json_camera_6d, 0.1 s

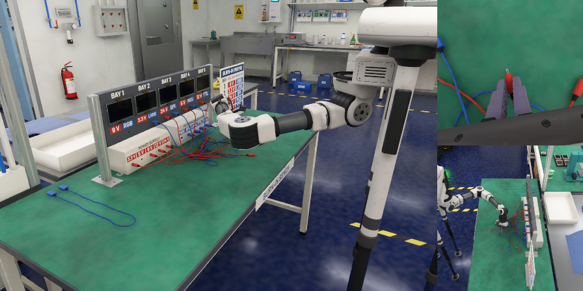R 91 -27 1444, 39 66 65, 65 30 -70, 10. Base. Camera 587, -1 -92 -39
{"arm": {"position": [0.091, -0.027, 1.444], "rotation": [0.654, -0.690, 0.312, 0.651, 0.301, -0.697], "gripper": 0.010}, "base": [0.000, 0.000, 0.000]}

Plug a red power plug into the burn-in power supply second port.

{"arm": {"position": [0.071, -0.062, 1.411], "rotation": [0.564, -0.725, 0.396, 0.756, 0.259, -0.602], "gripper": 0.000}, "base": [0.000, 0.000, 0.000]}
